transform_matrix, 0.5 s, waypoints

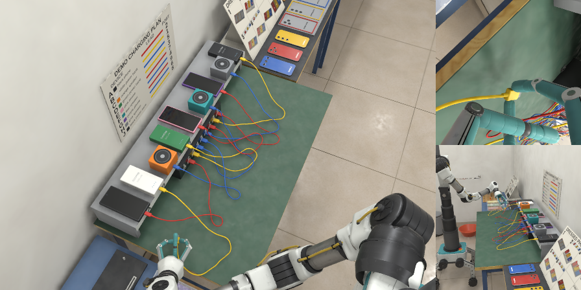R 579 -66 40, 31 -69 -66, 27 -60 75, 41, tips 0 53 154, 14 3 200, -10 8 200. Base. Camera 223 308 1385, 25 -49 -83, -90 -44 -1
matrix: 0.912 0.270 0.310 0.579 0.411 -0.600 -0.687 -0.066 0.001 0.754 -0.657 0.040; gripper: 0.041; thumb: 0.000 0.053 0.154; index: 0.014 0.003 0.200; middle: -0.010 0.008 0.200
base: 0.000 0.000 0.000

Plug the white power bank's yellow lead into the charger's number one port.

matrix: 0.715 0.458 0.528 0.534 0.699 -0.470 -0.539 -0.077 0.001 0.755 -0.656 0.110; gripper: 0.026; index: 0.004 0.002 0.198; middle: 0.000 0.006 0.197
base: 0.000 -0.001 0.000
